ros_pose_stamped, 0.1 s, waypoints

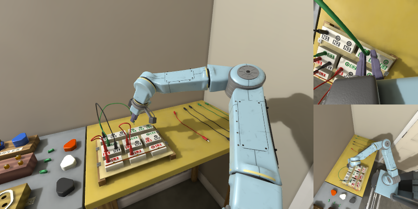R 576 81 100, 37 28 -89, 60 -80 0, 10. Camera 0 198 426, 84 -35 -41, -39 -92 -4
pose: {position: {x: 0.5760, y: 0.0811, z: 0.0995}, orientation: {x: -0.920, y: -0.309, z: -0.227, w: 0.076}}
gripper: {position: 0.0105}

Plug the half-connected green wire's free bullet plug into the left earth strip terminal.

pose: {position: {x: 0.5633, y: 0.0906, z: 0.0988}, orientation: {x: -0.921, y: -0.256, z: -0.283, w: 0.081}}
gripper: {position: 0.0004}
